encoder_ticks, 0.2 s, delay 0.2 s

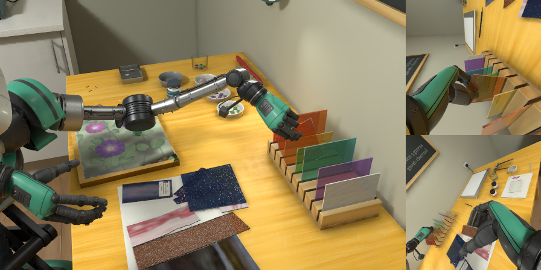R joints 91 40 -45 139 -133 84 -38, 492 17 275, 33 90 -30, 88 -40 -24, 96, tips 15 -12 123, 21 106 124, 4 106 125, -13 107 122, -28 104 102. L joints 79 50 -13 61 66 -62 -88, 748 538 152, 64 45 -62, -58 81 -2, 0, tips 14 -40 124, 22 -53 126, 6 -51 125, -10 -43 56, -22 -42 51. Torso joints 90. Camera 1001 -409 816, -41 71 -57, 87 49 -2
3086,2503,1541,3632,539,3008,1620,96,15,-12,123,21,106,124,4,106,125,-13,107,122,-28,104,102,2942,2619,1898,2747,2803,1337,1052,0,14,-40,124,22,-53,126,6,-51,125,-10,-43,56,-22,-42,51,90

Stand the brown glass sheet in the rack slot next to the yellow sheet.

3086,2502,1540,3631,538,3008,1619,96,15,-12,123,21,106,124,4,106,125,-13,107,122,-28,104,102,2933,2617,1901,2746,2805,1345,1047,0,21,-69,110,20,-38,120,5,-34,114,-10,-43,56,-21,-42,51,90
